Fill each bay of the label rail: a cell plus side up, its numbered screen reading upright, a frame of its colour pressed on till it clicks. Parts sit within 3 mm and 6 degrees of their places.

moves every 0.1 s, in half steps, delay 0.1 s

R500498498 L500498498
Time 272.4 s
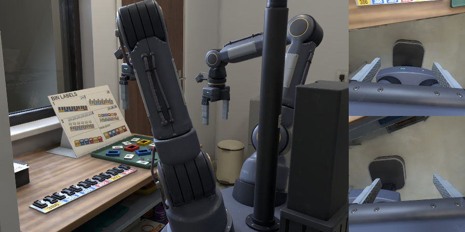C512 R538574574500600500567500574110e599493529 L474548517500600500567500574110e483491439

B502498498
B507493492
B515485484
B522477477
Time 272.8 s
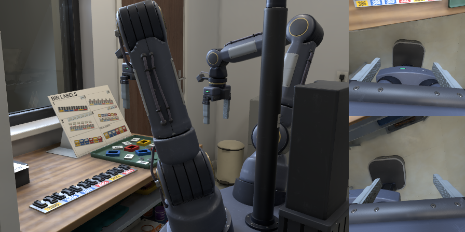C512 R540574576500600500568500573110e599493531 L475548521500600500568500573110e483491442

B528470470
B533465464
B537460458
L502500498 B541455453
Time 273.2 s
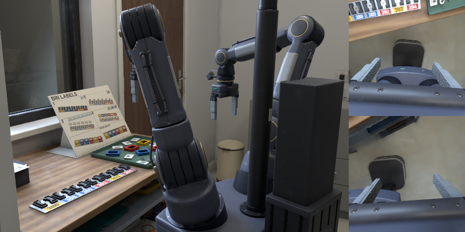C512 R551574596500600500575500566110e605493543 L481548547500600500575500566110e481491465

B544451451
B546450450
B545451450
L501498496 B544451450
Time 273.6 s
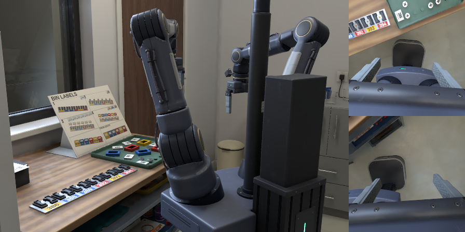C512 R571574624500600500584500554110e616493563 L495549585500600500584500554110e483491503

B542454453
B540457456
B535462461
B529468467
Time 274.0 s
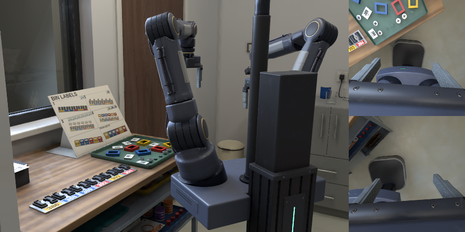C512 R594574646500600500591500542110e631493579 L513549619500600499591500542110e490491540

B525474472
B518481480
B511489488
hold
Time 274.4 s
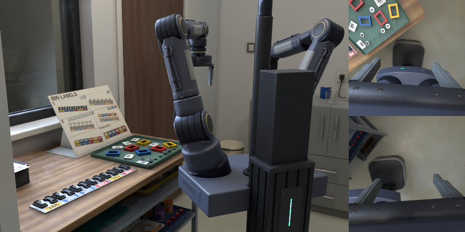C512 R608574656500600500594500535110e640493588 L525548635500600499594500535110e496491560

hold
hold
hold
R500500500 L486516497500506500460
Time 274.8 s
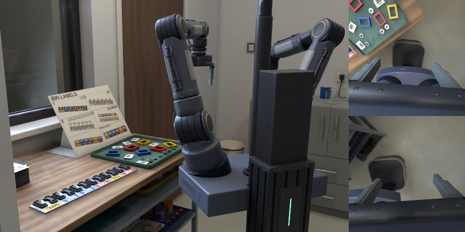C512 R608574656500600500594500535110e641493589 L525548635500600500594500535110e497491562

L467534491500512500460
L451552488500518500460
L439570488502522500500
L433584489502526500460
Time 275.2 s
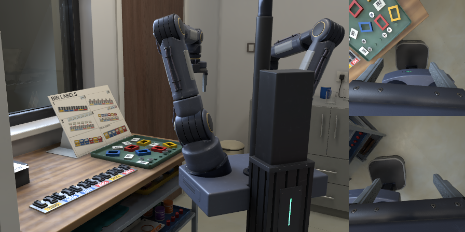C512 R608574656500600500594500535110e641493589 L517558634500600500597500524090e495491560

L435588487500526500460
L439594488500528500462
L445596489500528500500
L449598490500528500500
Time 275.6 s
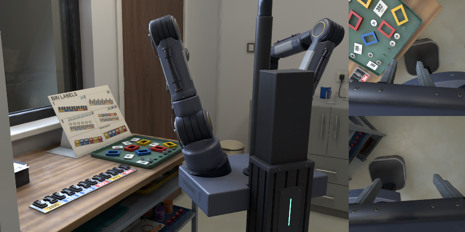C512 R608574656500600500594500535110e641493589 L503578632500600500600500504033e491492559

L453602491502528500500
L459604492502528500500
L465604491500526500500
L473598493500524502500
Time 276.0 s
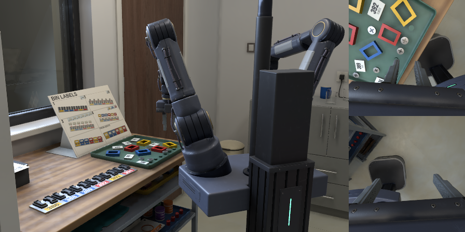C512 R608574656500600500594500535110e641493589 L494600631501600500599499483031e488494567

L481588494502522502500
L489560496502516500500
L493540496502510500500
L496518499
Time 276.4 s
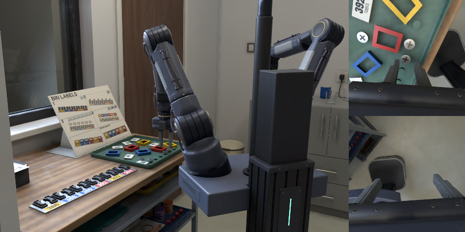C512 R608574656500600500594500535110e641493589 L490617630500600500595500469031e485499578

L498504498500502500500
L500498498
hold
hold
hold
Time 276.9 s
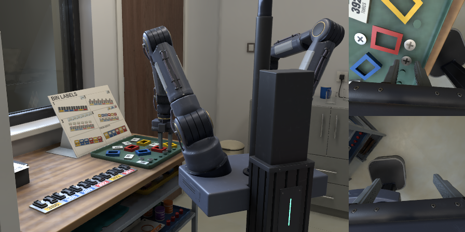C512 R608574656500600500594500535110e641493589 L490619630500600500595500468031e484500580

L500498498
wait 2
L500494498500492500500
L500490500500482500500
L498492500500472500500
L498498500500468500500
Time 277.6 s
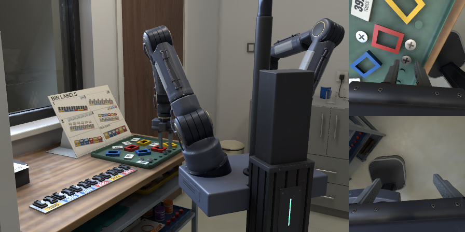C512 R608574656500600500594500535110e641493589 L490618630500600500597500474031e485500579

L500506500500474500500
L500512500500484500500
L500516500500492500500
L500516498
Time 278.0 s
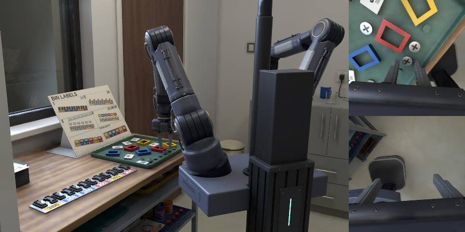C512 R608574656500600500594500535110e641493589 L489619630500600500600500492031e486500581

L500514498
L500512498502500500486
hold
hold
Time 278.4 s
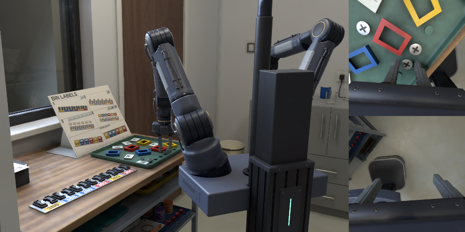C512 R608574656500600500594500535110e641493589 L489622631500600500600500494031e486501584

hold
hold
hold
L500496498
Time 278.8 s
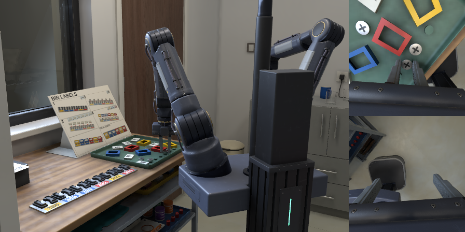C512 R608574656500600500594500535110e641493589 L489623630500600500600500494023e486501584

L500476498500500500492
L497456495
L486456479500504500500
L471468460500508500500
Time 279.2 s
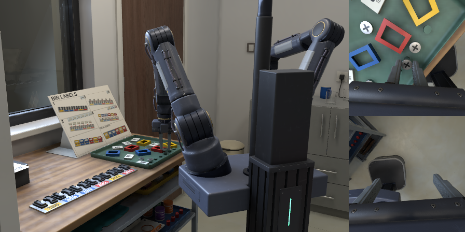C512 R608574656500600500594500535110e641493589 L489618630500600500600500494023e486499580

L454484436500512500500
L439494417498516500500
L431500407498516500500
L428500402500518500500
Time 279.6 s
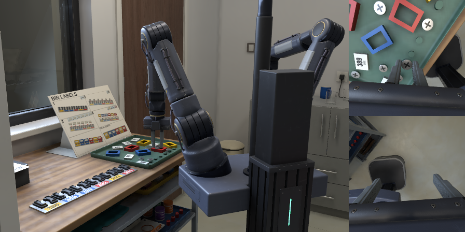C512 R608574656500600500594500535110e641493589 L479614618500600500599500485023e483496566

L428500400500518500500
L428498398500518502500
L426498400500518502500
L426498400500520502500
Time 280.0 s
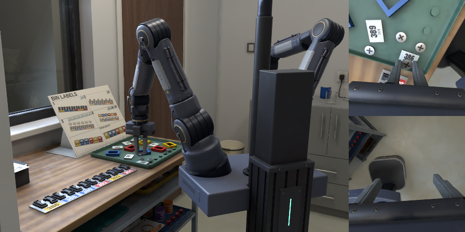C512 R608574656500600500594500535110e641493589 L463614596501600500596500472023e483494551

L428500402498520502500
L426500400498518500500
L428498402500518500500
L428500402500520502500
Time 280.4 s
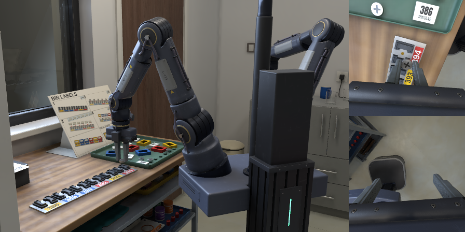C512 R608574656500600500594500535110e641493589 L447614575501600500591499459023e484494544

L434506409500518502500
L441512417500516502500
L459518441498512502500
L473522462498508500500
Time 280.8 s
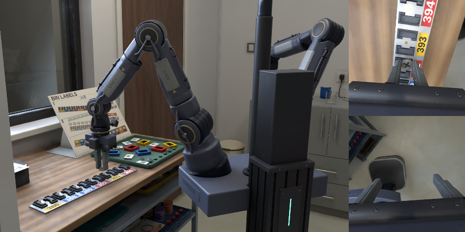C512 R608574656500600500594500535110e641493589 L432615555500600501585500447023e480496545

L487514483
L497504495
hold
hold
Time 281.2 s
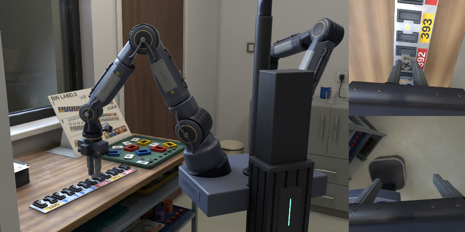C512 R607574656500600500594500535110e641493589 L428619550500600500583499444023e476498546

hold
hold
hold
L502498500
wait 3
L500502502
L497506505
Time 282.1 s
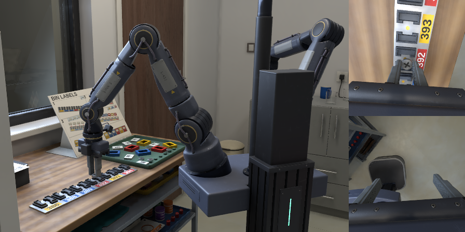C512 R608574656500600500594500535110e641493589 L429618551500600500583499444023e476498546

L497508504
L500510502
L500510500
L500510498502500502510
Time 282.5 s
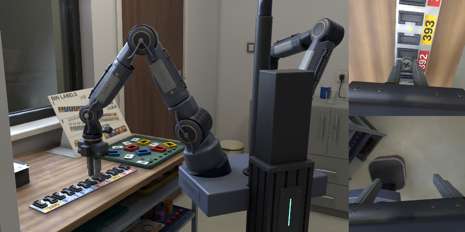C512 R608574656500600500594500535110e641493589 L428620552501600500583499444023e474499547

L502508498502500500509
L502506498500500500500
hold
hold
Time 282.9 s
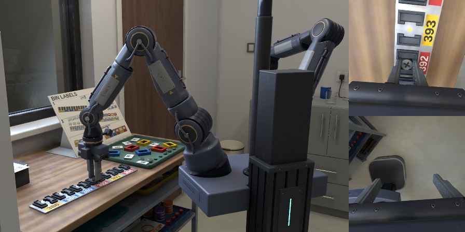C512 R608574656500600500594500535110e641493589 L428622552500600500583500444027e473500548

hold
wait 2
L502478500
L504460503
L508458520
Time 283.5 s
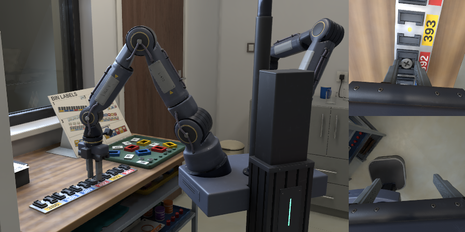C512 R607574656500600500594500535110e641493589 L428621552500600500583500444032e474499547

L512466543
L518480573
L526492593
L530498606
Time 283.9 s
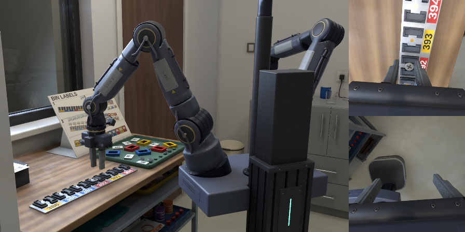C512 R608574656500600500594500535110e641493589 L430614561500600500583500444032e479496546

L531500612
L530500614
L531500612
L530506606
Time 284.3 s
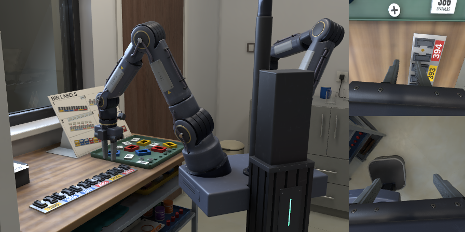C512 R608574656500600500594500535110e641493589 L437614585500600500583500444032e478497552

L525512589
L519518567
L512522541
L507514518
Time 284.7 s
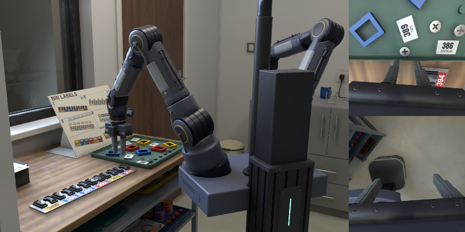C512 R608574656500600500594500535110e641493589 L443616605500600499583500444032e475500563

hold
L500498498
hold
hold
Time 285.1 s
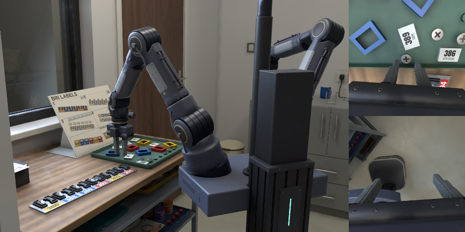C512 R608574656500600500594500535110e641493589 L443618607500600500583500444032e474501565

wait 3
L501498496
hold
L500500498
hold
L500502500
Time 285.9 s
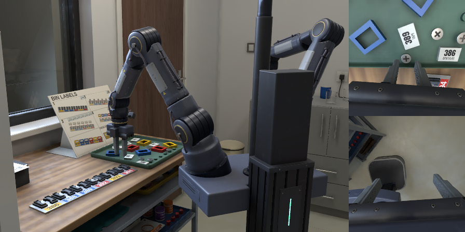C512 R608574656500600500594500535110e641493589 L443618607500600500583500444032e474501565

L500508502
L500516502
L500522500
L502520498
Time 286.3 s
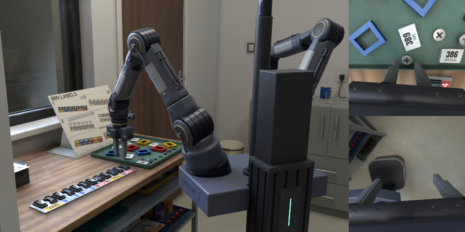C512 R608574656500600500594500535110e641493589 L443621607500600500583500444032e473502567

L502514498
L500508498
L500504498
hold
